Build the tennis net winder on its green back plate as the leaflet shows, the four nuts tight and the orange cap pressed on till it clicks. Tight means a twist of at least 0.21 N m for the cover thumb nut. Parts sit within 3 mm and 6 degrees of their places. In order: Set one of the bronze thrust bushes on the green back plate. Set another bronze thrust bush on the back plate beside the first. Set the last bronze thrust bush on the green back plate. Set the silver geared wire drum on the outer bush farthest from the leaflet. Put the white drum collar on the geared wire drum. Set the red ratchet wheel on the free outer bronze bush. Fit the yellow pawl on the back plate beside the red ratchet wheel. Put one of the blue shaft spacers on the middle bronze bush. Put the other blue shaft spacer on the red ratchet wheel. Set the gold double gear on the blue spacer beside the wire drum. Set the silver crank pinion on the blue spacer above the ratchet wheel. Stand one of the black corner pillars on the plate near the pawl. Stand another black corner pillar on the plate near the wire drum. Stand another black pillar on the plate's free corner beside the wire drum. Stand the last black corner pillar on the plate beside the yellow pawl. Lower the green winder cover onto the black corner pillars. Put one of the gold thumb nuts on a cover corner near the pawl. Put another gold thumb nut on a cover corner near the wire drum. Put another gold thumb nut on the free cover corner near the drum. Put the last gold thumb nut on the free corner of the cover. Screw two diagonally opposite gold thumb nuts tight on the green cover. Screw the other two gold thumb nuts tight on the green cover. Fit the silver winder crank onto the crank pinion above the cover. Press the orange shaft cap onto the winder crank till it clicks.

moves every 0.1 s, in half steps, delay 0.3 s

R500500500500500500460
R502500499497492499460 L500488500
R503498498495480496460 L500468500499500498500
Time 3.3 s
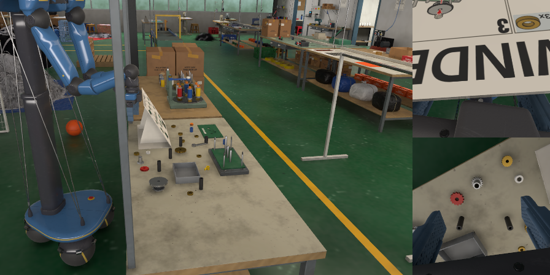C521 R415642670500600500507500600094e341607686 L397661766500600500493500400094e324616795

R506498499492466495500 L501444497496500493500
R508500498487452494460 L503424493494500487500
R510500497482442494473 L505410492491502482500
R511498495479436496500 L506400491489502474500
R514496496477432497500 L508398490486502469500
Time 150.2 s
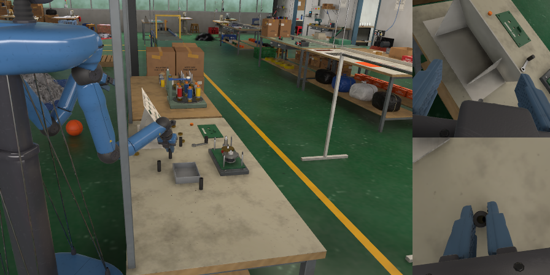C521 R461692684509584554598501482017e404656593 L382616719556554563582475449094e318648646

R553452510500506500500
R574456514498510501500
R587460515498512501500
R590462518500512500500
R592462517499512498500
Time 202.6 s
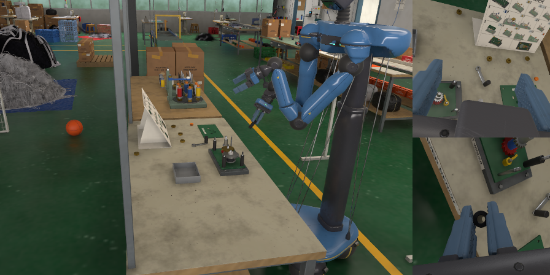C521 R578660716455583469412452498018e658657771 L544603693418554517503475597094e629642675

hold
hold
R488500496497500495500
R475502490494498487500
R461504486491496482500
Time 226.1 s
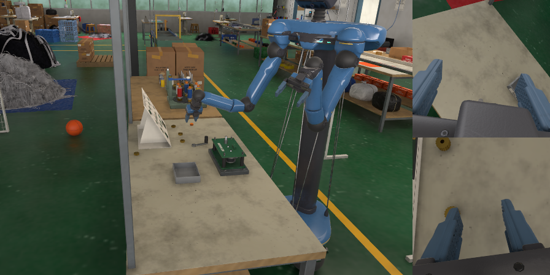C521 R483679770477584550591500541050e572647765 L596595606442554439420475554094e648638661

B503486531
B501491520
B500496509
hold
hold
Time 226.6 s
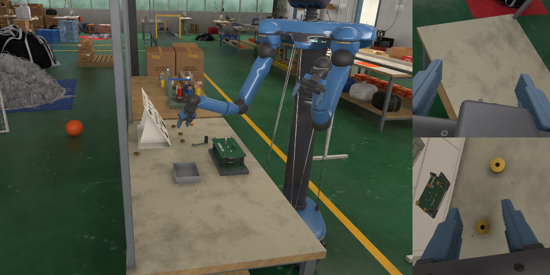C521 R472679745470584546583500555050e561647754 L611595602453554430412475540094e655638665

hold
hold
hold
hold
hold
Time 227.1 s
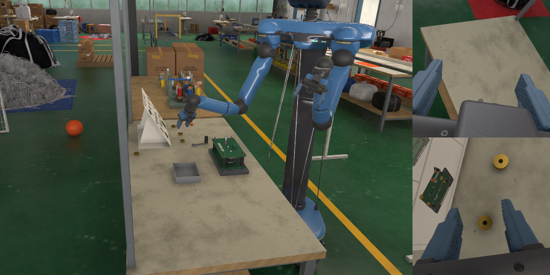C521 R473679744469584545583501556050e560647753 L613595602454554430412475539094e655638666

hold
R502514499500500500494
R501534497
R500554496
R499566494500502500500
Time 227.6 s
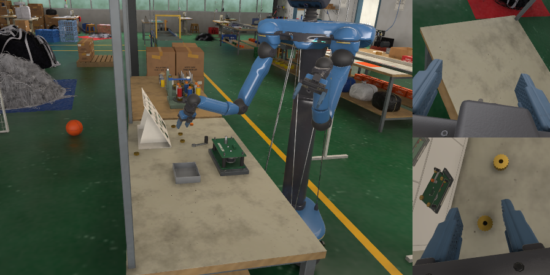C521 R472679744469584545583501556050e560647753 L613595602454554430412475539094e655638666

R500566496
R500558496
R501544497
R502528499
R502514499
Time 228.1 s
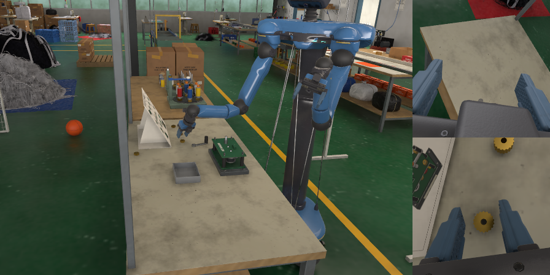C521 R472695742470584546584500555044e561648753 L612595602454554430412475539094e655638666

hold
hold
R501498502500500500460
R501498502500500500460
R498498501500500500460
hold
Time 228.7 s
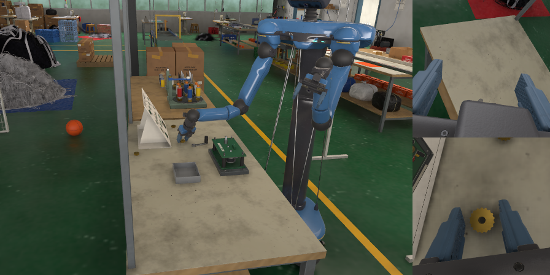C521 R473701742470584546584500555044e561648753 L613595602454554430412475539094e655638666

R500500500500500500465
hold
hold
hold
hold
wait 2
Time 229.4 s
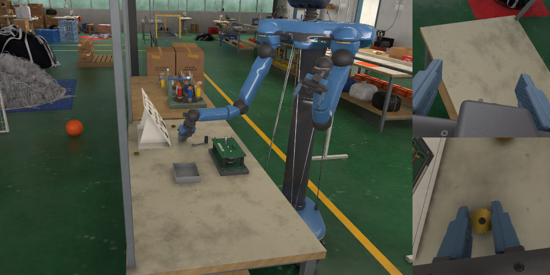C521 R472701742470584546584500555027e561648753 L613595602454554430412475539094e655638666

R502482499
R507464496499496498500
R518456484498486497500
R533456470497476495500
R543460462496470493500
R548464459496468493500
R548468456496466493500
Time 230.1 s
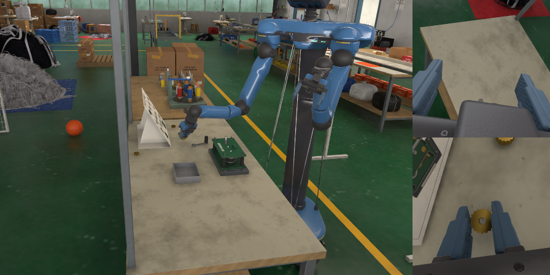C521 R475693739468585542579500561027e563649753 L612595602454554430411475539094e655638666

R547472458497466495500
R547474458496466498500
R547472458496466498500
R548472456497466499500
R548474456497466499500
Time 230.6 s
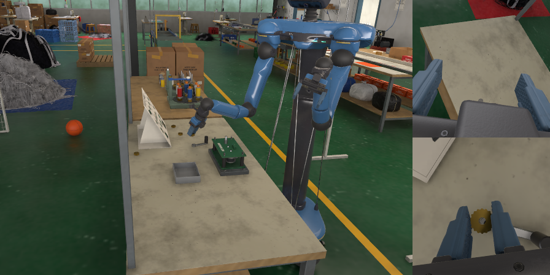C521 R488684728461588527556499583027e573653756 L613595602454554430411475539094e655638666

R547474458498466501500
R547472458499466503500
R548474456499466503500
R548474456498466504500
R547476458499466505500
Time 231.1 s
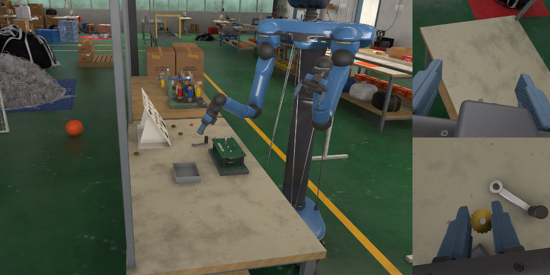C521 R501676715454588511525501597027e582655759 L613595602454554430412475539094e655638666

R545478459500466507500
R543484462501470506500
R537492468501474506500
R526502477500482504500
R517510485500488504500
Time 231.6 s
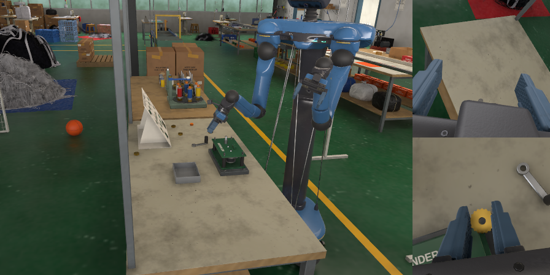C521 R514670703448586495493501600027e588656762 L613595602454554430412475539094e655638666

R508508493499494503500
hold
hold
R501504495
R501510490500498500500
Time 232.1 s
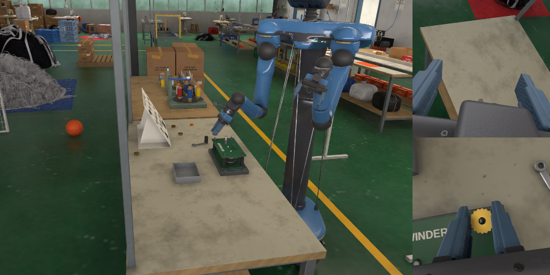C521 R520671699446584489480500598027e592657764 L613595602454554430412475539094e655638666

R502512492
R501512497
R500510500
R501510502
R501510502
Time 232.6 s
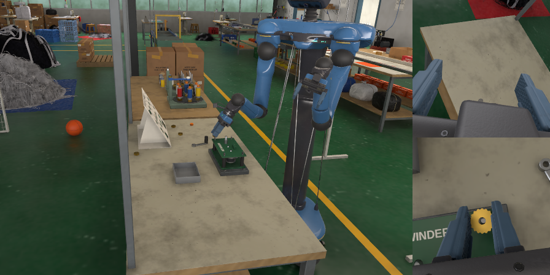C521 R520673697446584488479500598027e592657764 L613595602454554430412475539094e655638666

R500508500
hold
R500500500
hold
hold
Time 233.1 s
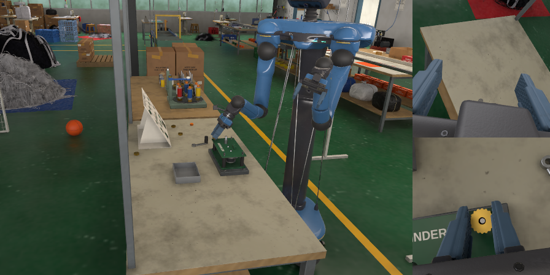C521 R520676697446584488479500598027e592657766 L613595602454554430412475539094e655638666

R500500500500500500515
R500500500500500500507
hold
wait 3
R501490502
R499472503
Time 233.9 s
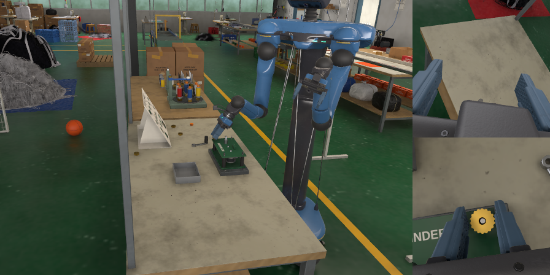C521 R520676697446584488479500598034e592657765 L613595602454554430412475539094e655638666

R487466517500506500500
R466474544501512497500
R450492568501516497516
R443510579501520497500
R441520583501522497500
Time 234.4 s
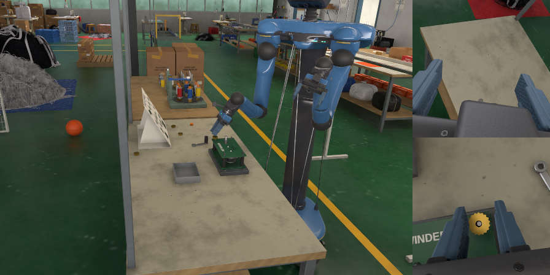C521 R518671700446584490482500598034e591657764 L613595602454554430412475539094e655638666

R439524584500522500500
R439528584500522500500
R438528582502522499500
R438526582502522499500
R441526583501522502500
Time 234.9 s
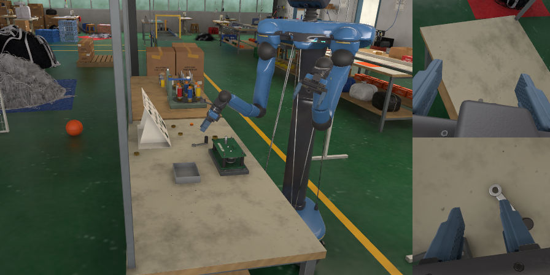C521 R502675722448585500501501600050e590657767 L613595602453554430412475539094e655638666

R441528583501522502500
R439528584501522502500
R438526582502522503500
R439526581502522503500
R442524578502520503500
